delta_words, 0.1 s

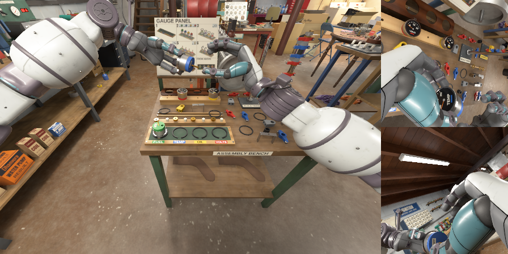R 66 146 480, -97 1 25, 21 -51 84, 70, tips 21 13 153, 30 103 155, 6 103 155. L -39 163 524, 89 14 -43, -16 -80 -58, 49, tips 22 -22 153, 30 -92 155, 6 -92 154. Base. Head 0 43. Camera 447, 0 68 73, 100 0 0

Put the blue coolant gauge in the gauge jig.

R down 1 tipaway 0 open 1t500500500i500500500m500500500 L right 10 up 14 near 17 tipnear 9 ccw 8 tipright 3 close 15t501478496i500514497m500508498 B500500500
